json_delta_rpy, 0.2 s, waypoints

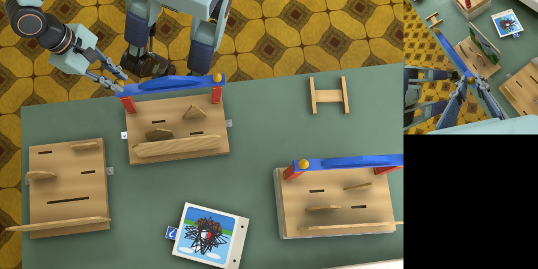R 376 42 258, -8 46 -88, 99 16 -1, 21. Camera 634 395 1194, -23 -10 -97, -42 91 0

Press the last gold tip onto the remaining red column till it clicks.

{"arm": {"position": {"x": 0.0, "y": 0.0, "z": -6.0}, "rotation": {"roll": -0.2, "pitch": -0.1, "yaw": -0.1}, "grip": 0.00}}
